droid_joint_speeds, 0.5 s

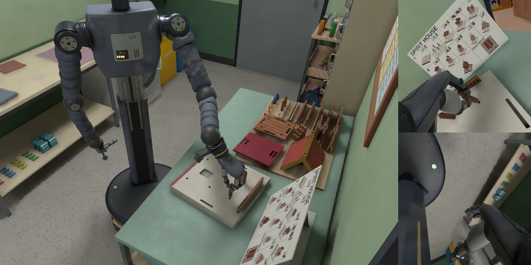R joints -6 13 -98 24 -83 32 -103, -158 -172 558, -63 68 -39, -27 -65 -71, 96, tips 15 -12 123, 21 106 124, 4 106 125, -13 107 122, -28 104 102. L joints 34 16 -25 71 -7 -74 55, 662 287 922, 3 5 -100, -80 -59 -6, 7, tips 16 -34 124, 24 -56 125, 7 -56 125, -10 -43 56, -22 -42 50. Torso joints 844. Base. Camera 1388 -75 1821, -75 23 -62, 29 96 1

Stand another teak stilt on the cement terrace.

[0.00, 0.00, -0.01, 0.01, -0.01, 0.00, 0.01, 0.00, 0.000, 0.000, 0.000, 0.000, 0.000, 0.000, 0.000, 0.000, 0.000, 0.000, 0.000, 0.000, 0.000, 0.000, 0.000, 0.01, -0.03, -0.02, -0.13, -0.03, 0.08, 0.02, 1.00, 0.000, 0.000, 0.000, 0.000, 0.000, 0.000, 0.000, 0.000, 0.000, 0.000, 0.000, 0.000, 0.000, 0.000, 0.000, 0.000, 0.000, 0.000, 0.000]
